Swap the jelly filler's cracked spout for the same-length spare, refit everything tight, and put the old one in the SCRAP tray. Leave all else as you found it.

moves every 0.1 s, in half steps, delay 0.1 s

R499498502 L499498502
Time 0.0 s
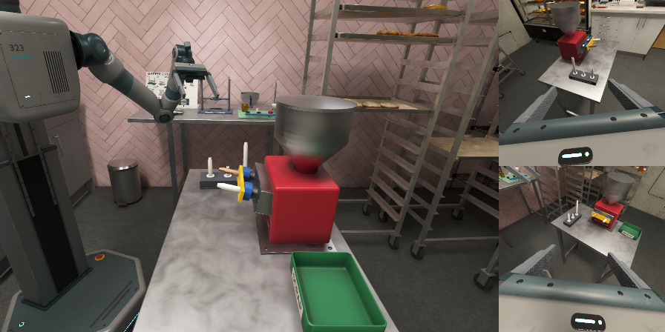C524 R385528369567561542553501415128e257490322 L455543516541555427415494448128e391576595

B501497501
B502491505
B505481510
B508471515
R496502492 B511461520
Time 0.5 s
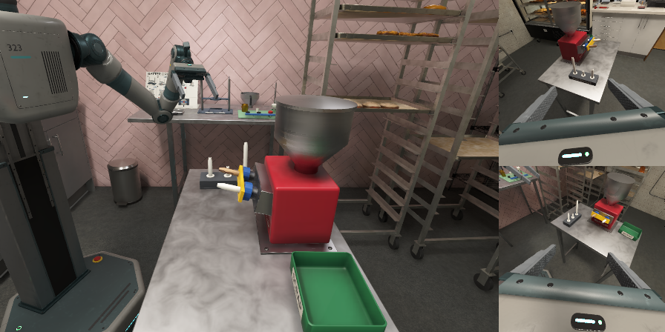C524 R387527367566561543554501416128e259490317 L454543515542555428416494446128e389576592

B513454524
B515447527
B517442530
B518437533
B519434535
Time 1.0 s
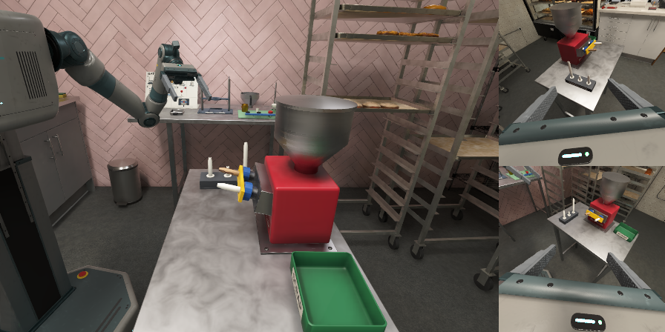C524 R398528345562561550562501422128e274490287 L450543500549555432421494438128e379576572

B520433536
B520433536
B519433535
L497500503 B518436533
B517440531
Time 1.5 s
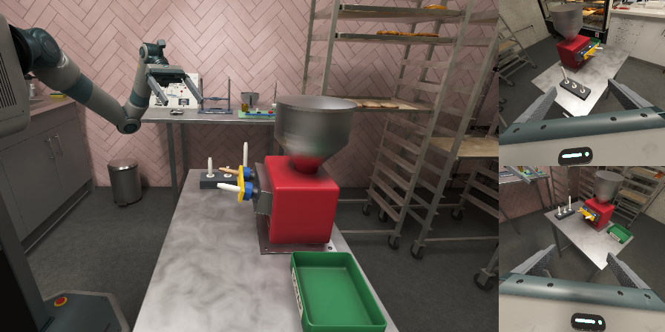C524 R415528320555561558572501430128e299490247 L447543480557555439430494429128e366576543

B516445529
B514452526
B512460521
B509468516
B506477512
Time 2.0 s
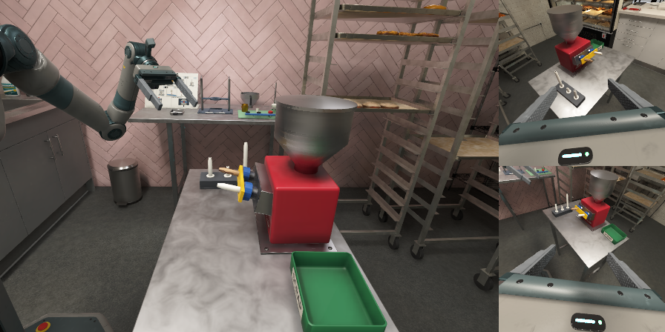C524 R429528303549561563578502437128e323490218 L446543465563555445437494422128e359576520

B503487508
hold
hold
hold
hold
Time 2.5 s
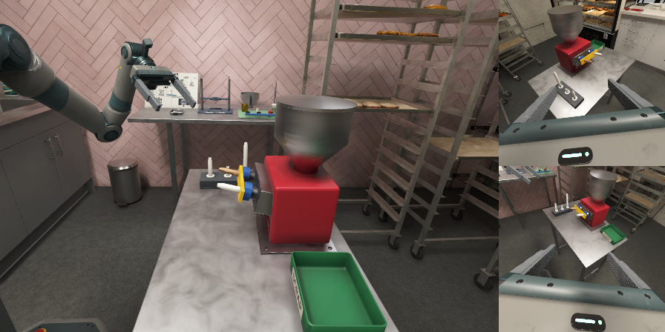C524 R431528301548561563579501439128e328490211 L445543464564555446439494421128e357576514

hold
hold
hold
hold
hold
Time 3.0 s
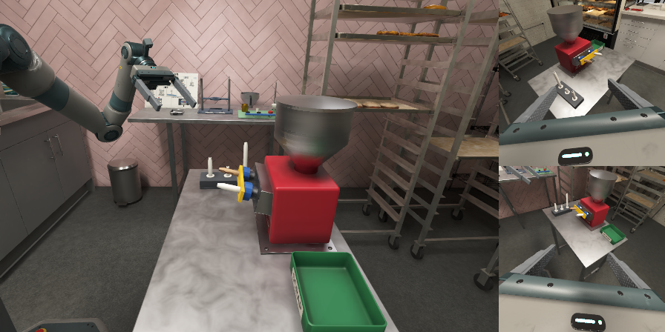C524 R432528301548561563579501439128e328490211 L445543463564555446439494421128e358576514

R504502511511506509460 L516500487507506495460
R510508519525512521460 L538502470516512490460
R521516534540522536460 L570508444528522479460
R532522545554528548474 L591516425537528468464
R539526553562534554500 L600528412540534458500
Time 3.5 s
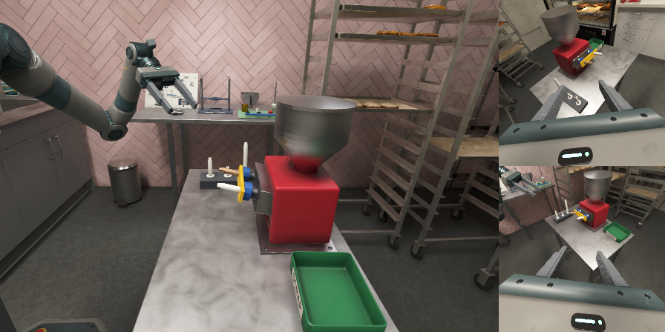C524 R434529305545557568572521434062e332491211 L453544458563556447432506427069e363575514

R542526556563536558500 L598538405543534452500e567534439
R543526557565536560500 L589548400541534448500
R545524558565534560500 L579554394540534442500
R549528560565534560500 L564562389540534437500
R554530561565534560500 L551568386541532432500
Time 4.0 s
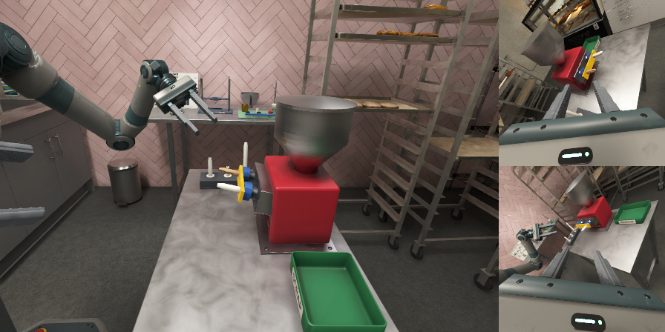C524 R444535317542541581534575444062e348497209 L473553437569549446427551453056e376581503

R555532562565534560500 L529570384541530430500
R556530560565532557500 L514566387538528430500
R548528555557528550500 L497554404533522439500
R541526547549526544500 L489540426524516450500
R538524542543522539500 L482530441519512459500
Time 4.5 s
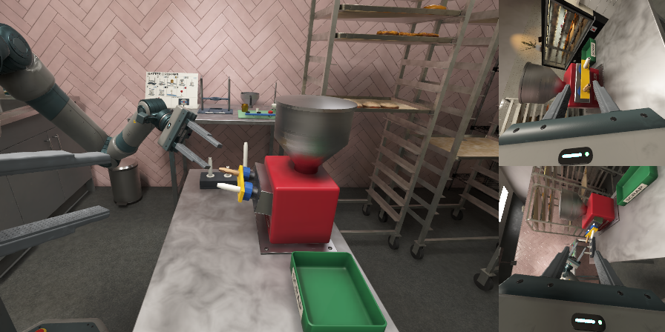C524 R455542329548521585488598483062e365510210 L479567414576530443455588486056e368594489

R538526542544522537500 L483524452514510468500
R542528546548524540500 L482518459512508473500
R546532551553528542500e536642541 L486512470510506479500
R549534557560530547500e532666558 L489508483506504487500
R550540562564532551500
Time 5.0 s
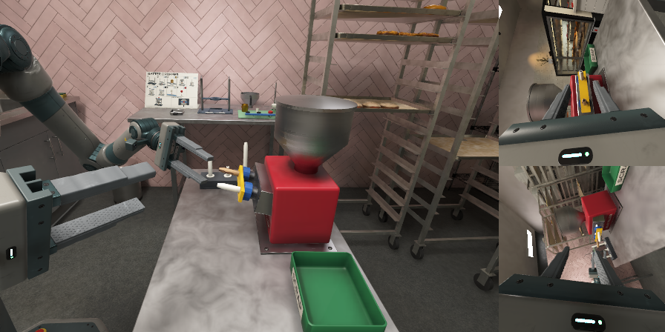C524 R465548339558508581459589521062e375530215 L476571405578519440474597498056e360599485

R550542565567534554500 L496500499
R549542567570538553500
R545542564570540553500
R540542562567540554500
R532542561567540554500
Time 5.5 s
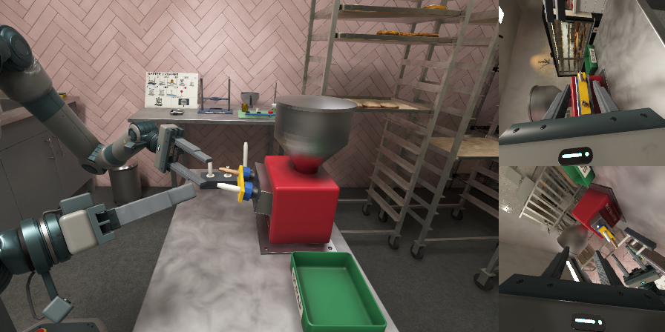C524 R475557352577498564443545569062e378571236 L476572404578519440476597499056e359599484

R525544560564540554500
R515546560565542557500e474632708
R508544556559540557500e475604711
R498540553555536556500e478578701
R493534546546532551500e482554678
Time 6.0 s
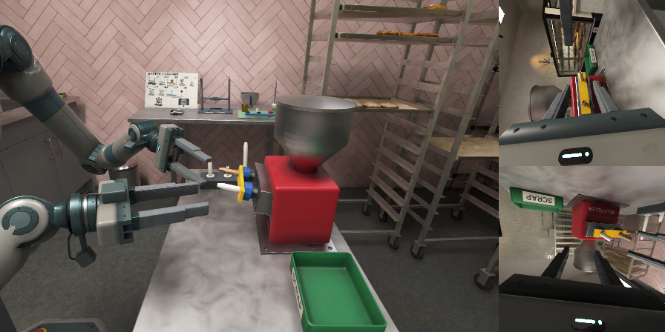C524 R480567365591509540461486591062e373602276 L476572404578518440476597498056e359599484

R488528537535524540500e490534640
R488520527525516529500e495518600
hold
R496502505506504508500
hold
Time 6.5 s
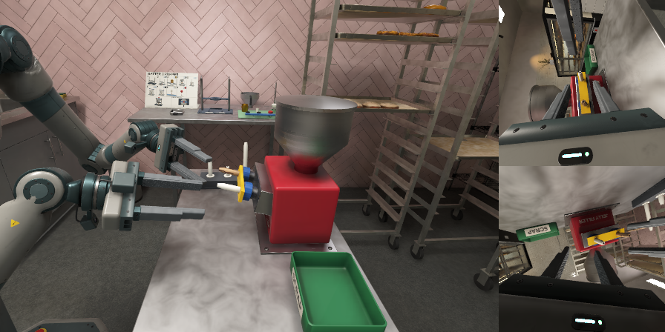C524 R478572371592524531481459589062e369610304 L476572404578518440476597498056e359599484

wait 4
R497498497 L497496497
R497496497
hold
hold
hold
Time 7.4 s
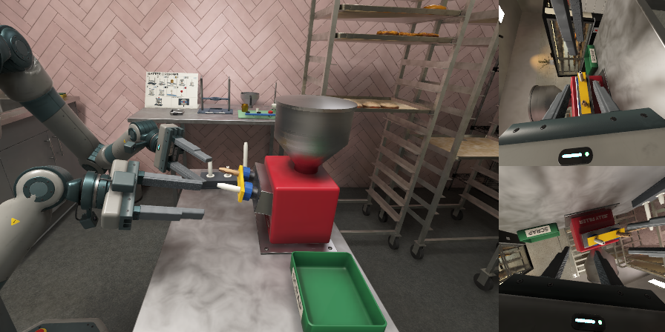C524 R478572371592524530481459589062e369610305 L475572404578518440476597498056e359599484

L522504492
L546510486
L569516480
L579518477
L574516481
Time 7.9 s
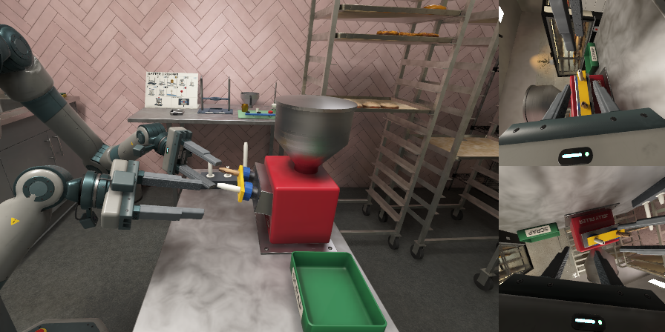C524 R478572371592524530481459589062e369610305 L483574402578518440476597498056e364599482

R497498497 L561512486
L546508492
L534506497
L521504500
hold
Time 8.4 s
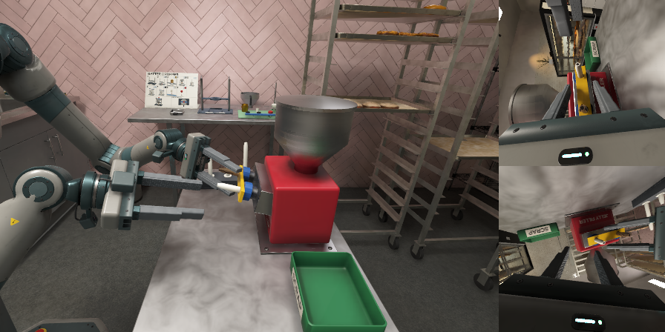C524 R478572371592524530481459589062e369610305 L495576400578518440476597498056e374597479

hold
L498498499501500498460
L498498499501500498460
L498498499500500500460
L497498500500500500471
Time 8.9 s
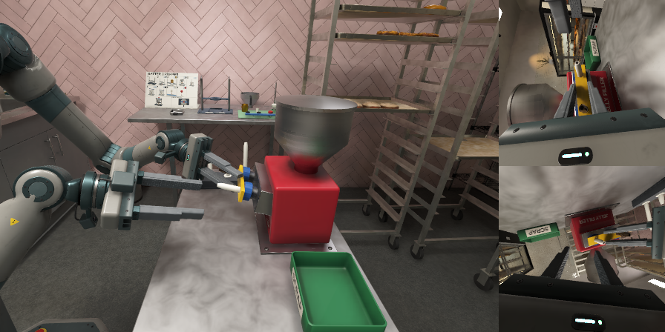C524 R478572371592524530481459589062e369610305 L496577400578518440476597499029e376597479

hold
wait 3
L474492497
L446484496
L414476493
L399474496499498502500e431524492
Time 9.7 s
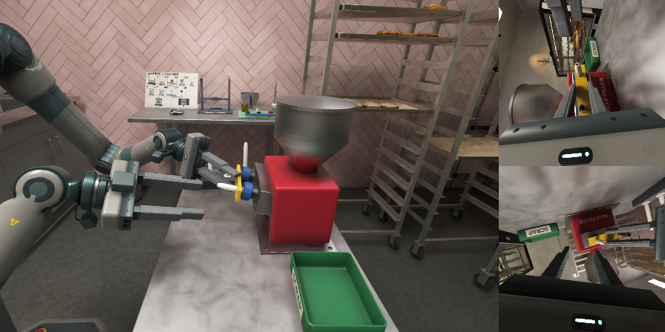C524 R478572371592524530481459589062e369610305 L493576400578518440476597499028e373598479

L407486511493492518500e433526480
L426504529485484534500e445526469
L455526548476474553500e468522463
L474538556474470559500e491516464
Re522492474 L488530545480476546500e505510473
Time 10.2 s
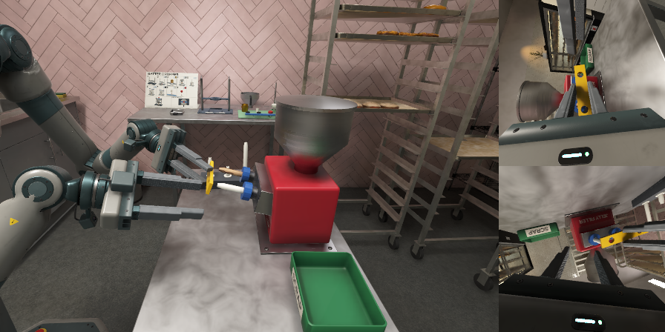C524 R478572371592524530481459589062e369610305 L476575403579527444461592490028e360603475

Re541484448 L494518523
Re558474428 L498504506497496510500
Re563468425
Re564464426
R497498500e566460427
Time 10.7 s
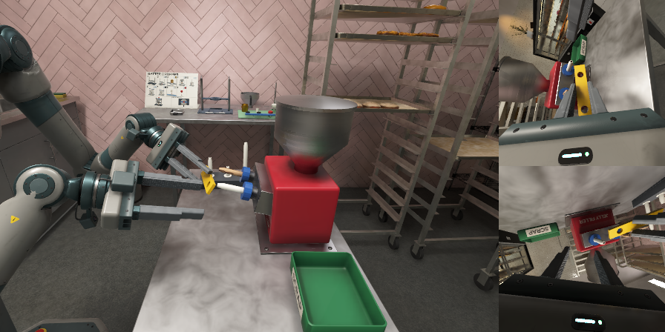C524 R478572371592524530482459589062e377607295 L475579409577538449445580477028e361604472

R498498512500502500497e560468459 L497506510495494509500
R500498537500506500497e544488519 L493522530486484532500
R503500565500512500500 L489538551476474553500
R505500593500516500500 L487546565472468568500
R505500609500518500500e508518658 L485548571471464572500
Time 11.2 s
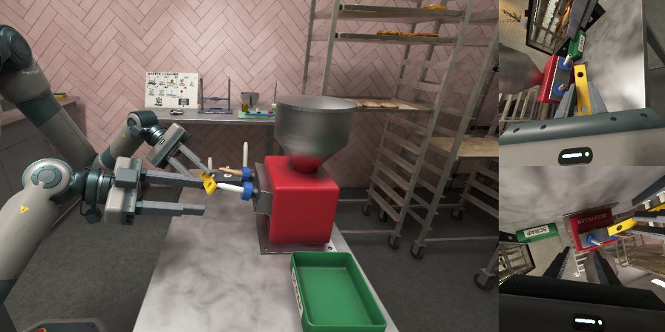C524 R479572376593524527484459590059e387602293 L474582413575546452436570468028e362604470

R506500614500520500500e507510663 L483548570470464574500
R506500614500520500500e506498659 L482550566470464574500
R506500614500520500500e501490655 L481552560469466571500e542482512
R504498608500518500500e508480634 L482556550476470560500e527478530
R502498591500516500500e525472601 L486558535484478541500e506486531
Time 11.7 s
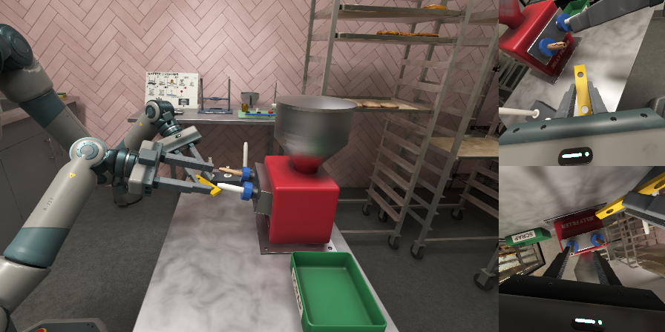C524 R480573399596524514497459591059e388604326 L471593427555570455424520438028e372602470

R500498565500512500500e533472564 L492550519491488524500e492496516
R499498536e527480533 L495532506
hold
hold
hold
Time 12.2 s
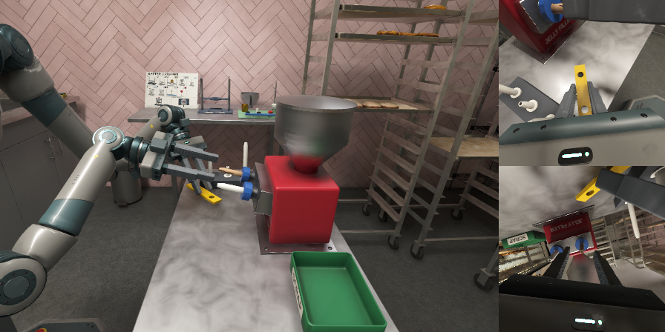C524 R481573413597524505505459591059e392600340 L469602432545576454428500430028e371601474

hold
R524504499 L500504497
R552512500 L500512497
R578518500e539482496 L500520497
R584520500e545478496 L501520498
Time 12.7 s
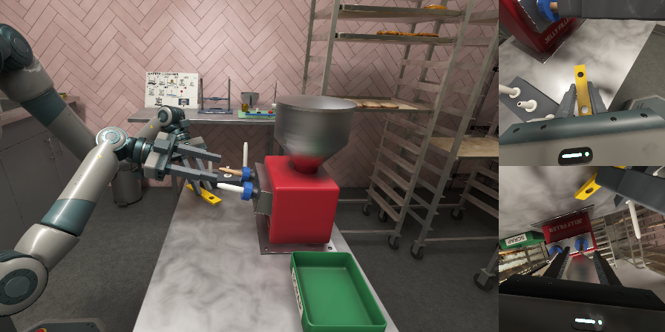C524 R484573413597524506505459591059e393599340 L469603432545576454428500430028e371601474

R575516500e541478498 L500514497
R560512500e533482499
R547510500e526484501 L497500497
R538508501e523486501
R527504499
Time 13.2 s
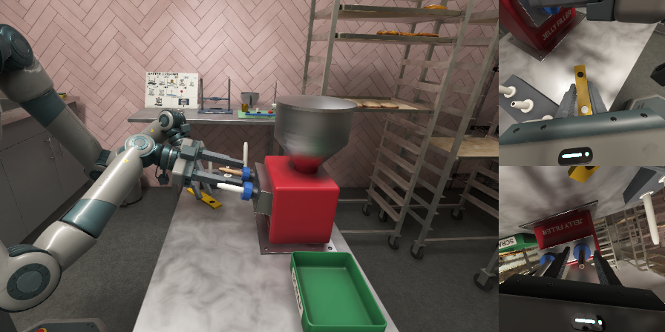C524 R500577414597524505505459591059e401595340 L470606432545576454428500430028e369602473

hold
hold
R498498499500500500460 L498498499500500500525
R497498497500500500460
R498498499500500500460
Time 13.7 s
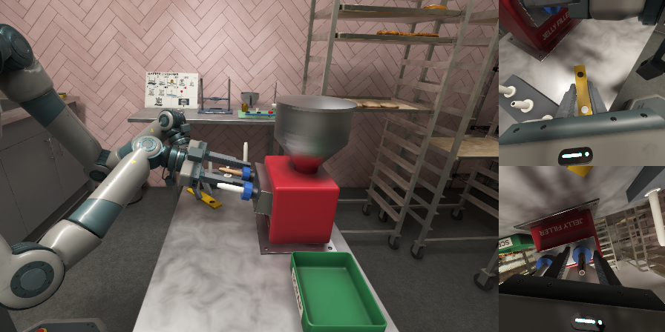C524 R503578414597524506505459591044e403594340 L470606432545576454428500430034e369601473

R497498497500500500490
R497498497500500500490
R497498497500500500490
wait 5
R497498497453488497500 L489474507
R497498497406476494500e562468463 L480452517500500500486
R496498499367468493500 L474430528497496500500
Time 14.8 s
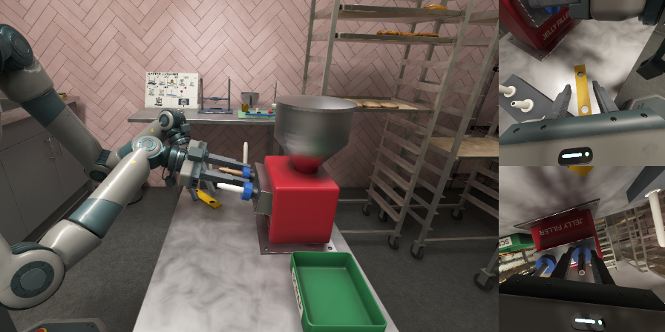C524 R503578414597524506504464593043e403594339 L469606432545576454428500430053e369601474

R497498497356464492500e592438449 L475424533495492503500e512468560
R497498497353464492500 L480424536491482508500e514460574
R497498497353464492500 L488430537487474513500e516456574
R497498497353464492500 L495438535482468516500e520468548
R497498497353464492500 L501442533479464516500e520470538
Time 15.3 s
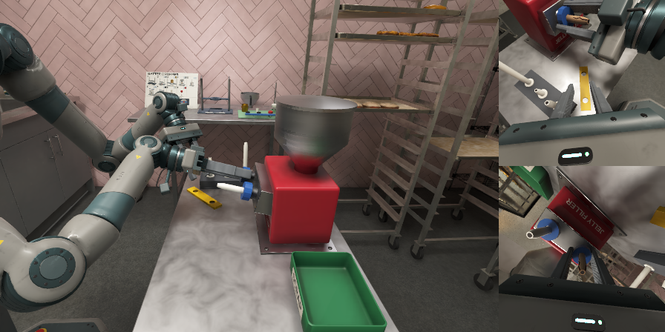C524 R503578414597524506481560578043e422582329 L465592440546576454435494424039e371595485

R497498497353464492500 L503446531479464516500e518468541
R497498497353464492500 L503448534480464517500e514462548
R497498497353464492500 L503448534480464517500e514458551
R498498499353464492500 L504450532480464517500e513456553
R498498499353464492500 L504450532480464517500e512456551
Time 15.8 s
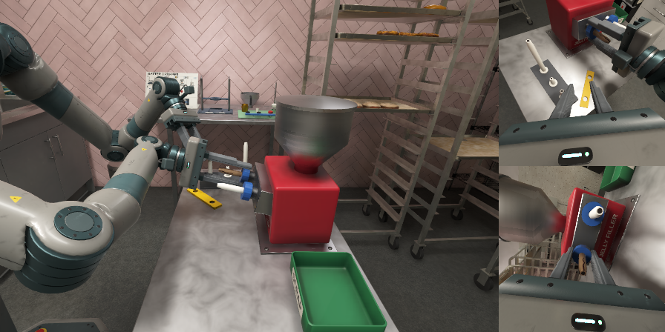C524 R503578414597524506477595478043e438562325 L466580447549575455459475413039e374588495

R498498499355464493500 L503450531480464517500e513462540
R498498499355464493500 L503456528483468514500e512464536
R497498500355464493500 L502462523485474511500e506464536
R497498500353464492500 L501476514491484508500e501472530
R497498500353464492500 Le502484517
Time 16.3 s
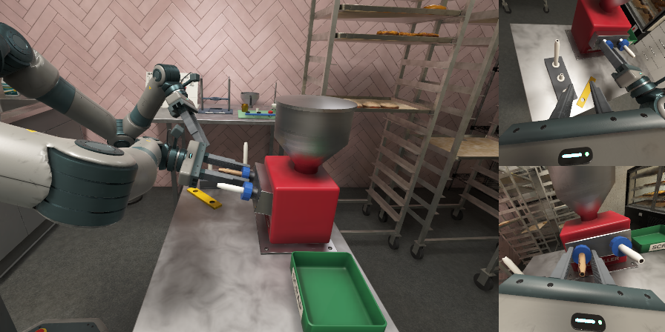C524 R503578414597524505499525403043e449539330 L467571454551575458485459410039e376580504

R497498500355464493500
R497498500355464493500
R497498500355464493500e495386574
R497498500352464493500
R497498500353464492500
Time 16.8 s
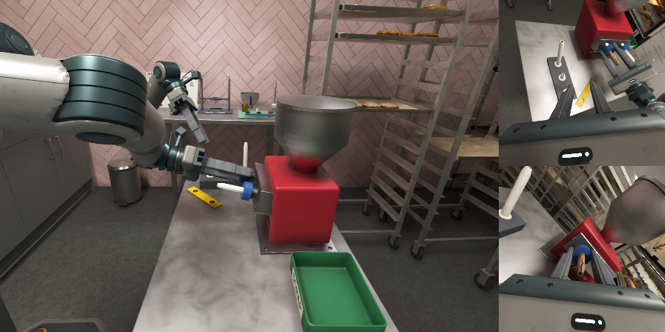C524 R503578414597524506522427435043e452514342 L467570455551575458488457410039e376577506

R498498499362466494500
R498498499402476496500
R498498499447488498500
hold
hold
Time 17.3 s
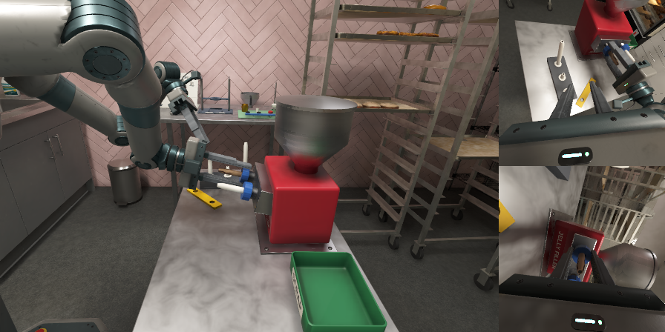C524 R503578414597524506523404517043e447497356 L467570455551575458488457410039e376577506

hold
hold
R498498499500500500512
hold
hold
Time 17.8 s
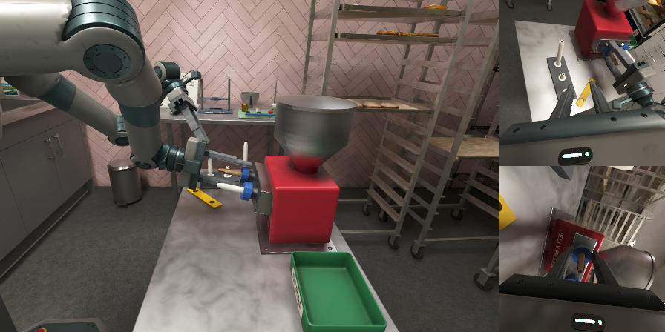C524 R503578414597524506523404519055e447497356 L467570455551575458488457410039e376577506

hold
R496498499526506501506e514540468
R496498499570518504500e531596416 Le506506499
R498500496613528506500
R504496493637534505500
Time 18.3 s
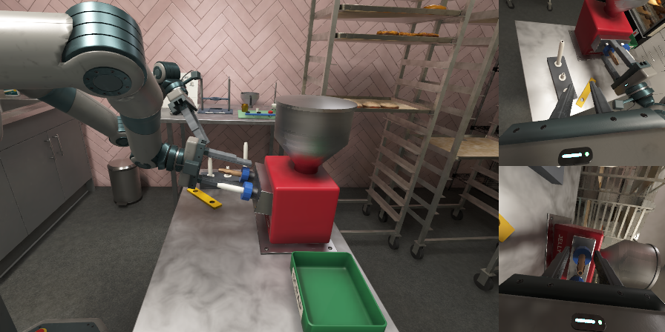C524 R502578415597525506525403497061e449502352 L467570455551575458488457410039e377578506

R502496494645536504500
R497496497650538505500
R497496497650538505500
R498496496650538505500
R501498496650536505500
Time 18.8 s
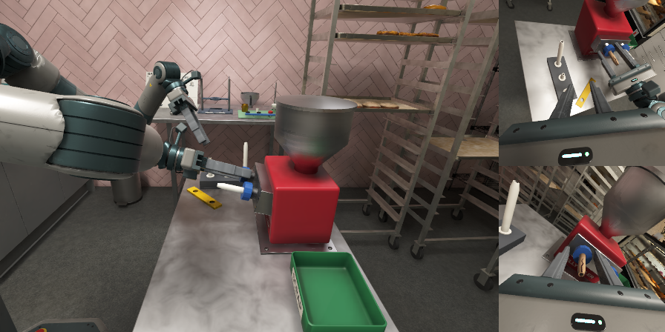C524 R503578414597525505515459410061e451528334 L467570455551575458488457410039e377578506

R500498497651536504500
R498498496651536504500
R497498497650538505500e444618482
R497498497650538505500
R498496499650538505500
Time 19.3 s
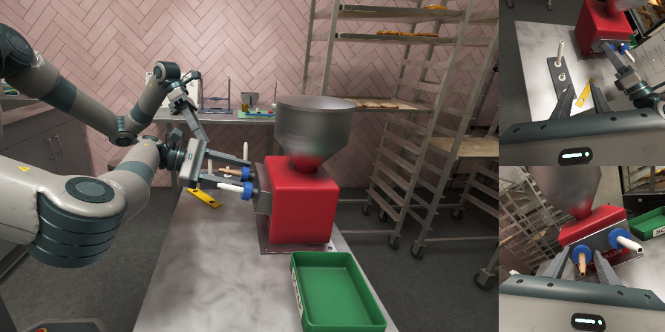C524 R503578414597525506489562422061e443554326 L467570455551575458488457410039e377578506

R498498496648538504500e430604506
R497498497648538504500
R497498497648536504500
R497498497650536505500e417586527
R498498496648536507500
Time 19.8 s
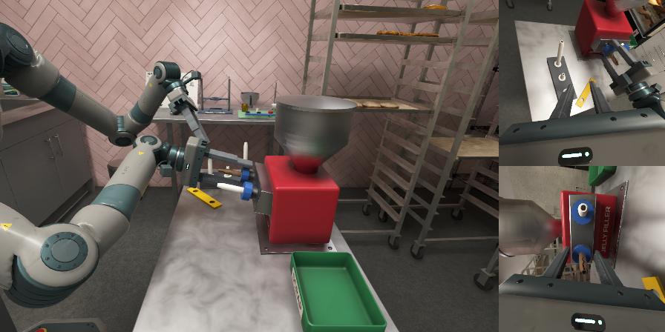C524 R503578414597525506475594523061e428576327 L467570455551575457488457410039e376578506

R498496499648538507500e414570543
R498498499648538507500
R497498497647538505500e410556555
R498498496627532504460
R497498495580522501460
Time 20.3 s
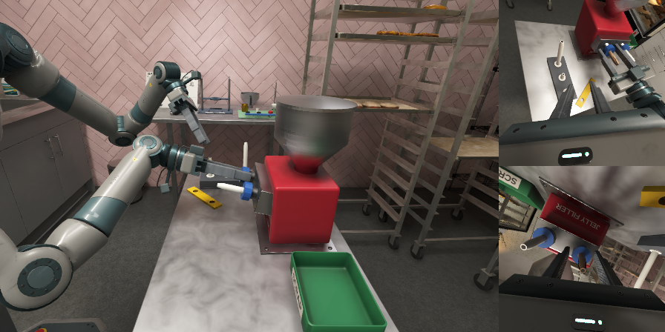C524 R503578414597525506489520597061e409591336 L467570455551575457488457410039e376578506

R498498496537510500460
R497498497511502499490
R497498497480496499490
R497498497433484496490e547476472
R497498497387472494500
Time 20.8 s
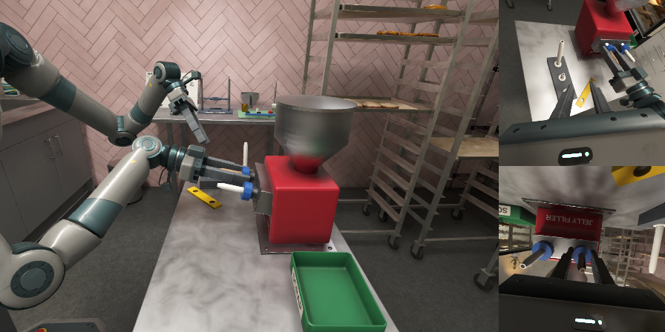C524 R503578414597524506494501600043e403594340 L467570455551575457488457410039e376578506

R497498497363466492500e590444448
R497498497353464492500 L497496497
R497498497350462492500e593426458
R497498497350462492500
R497498497350462492500e587412471
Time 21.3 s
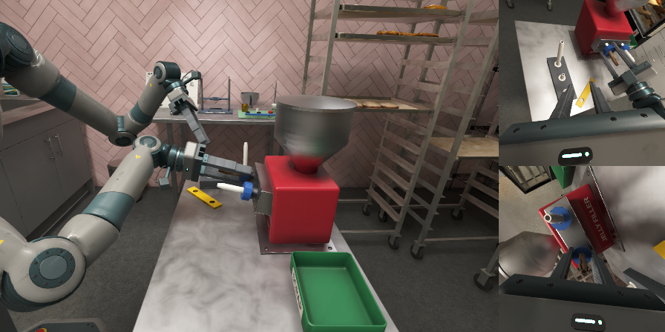C524 R503578414597524505476584549043e420584330 L467570455551575458488457410039e376577506

R497498497353464492500
R497498497353464492500e580400486
R497498497353462492500
R497498497352462493500
R498498499350462492500
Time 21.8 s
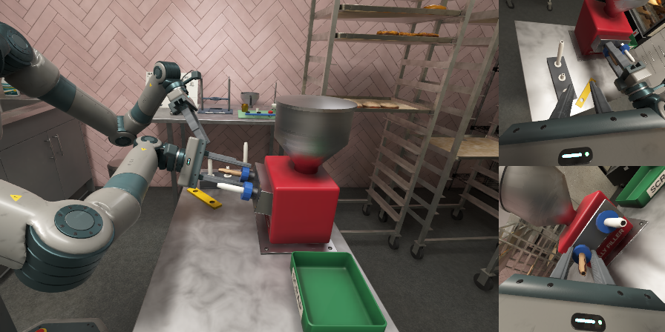C524 R503578414597524506483581443043e437564325 L467570455551575458488457410039e376578506

R498496499352462493500e556384518
R498496499352464493500
R498496499353464492500
R498496499352462493500
R498496499352462493500e526378550
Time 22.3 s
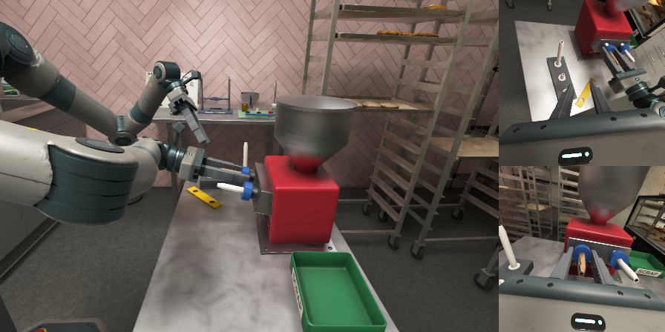C524 R503578414597524505509486401043e448540329 L467570454551575458488457410039e376577506

R497496500352464493500
R497498500353464492500
R497498500352462493500
R497498500352462493500
R498498499375468494500
